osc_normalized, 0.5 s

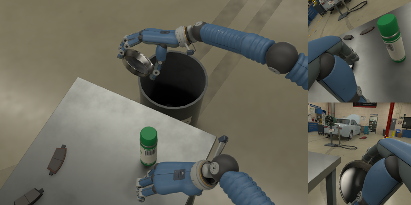R 963 -613 923, 47 38 -80, 88 -32 36, 138, tips 34 -11 197, 38 153 198, 6 153 200, -24 145 193. L 765 -19 1065, 0 0 -100, -100 0 0, 154, tips 26 17 196, 37 -167 199, 7 -168 200, -22 -169 194. Camera 781 519 2553, 5 -50 -86, -99 -12 2

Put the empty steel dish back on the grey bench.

[0.053, 0.673, 0.344, -0.332, 0.232, 0.351, -0.61, 0.000, 0.000, 0.000, 0.000, 0.000, 0.000, 0.000, 0.000, 0.000, 0.000, 0.000, 0.000, 0.000, 0.003, 0.000, 0.000, 0.000, 0.001, -1.00, 0.000, 0.000, 0.000, 0.000, 0.000, 0.000, 0.000, 0.000, 0.000, 0.000, 0.000, 0.000]
